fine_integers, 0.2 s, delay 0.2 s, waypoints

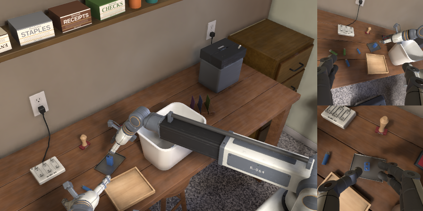R 757 89 114, 45 24 -86, 53 -84 5, 30, tips 0 -24 145, 12 23 146, -12 23 146. L 522 344 281, 67 -46 -58, -27 -88 39, 126, tips 0 75 145, 12 -74 147, -12 -74 147. Camera -84 613 1176, 56 -52 -65, -66 -75 2
75658,8869,11418,-28127,-8332,-7866,3010,0,-2436,14507,1152,2274,14613,-1151,2294,14619,52190,34438,28060,24295,-1221,10659,12610,0,7516,14544,1151,-7410,14652,-1151,-7410,14652

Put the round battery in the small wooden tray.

75051,5794,16110,-28067,-10650,-7013,2893,0,-2404,14509,1151,2206,14616,-1152,2226,14623,52164,34406,28097,24300,-1225,10670,12610,0,7515,14544,1152,-7411,14652,-1151,-7411,14652
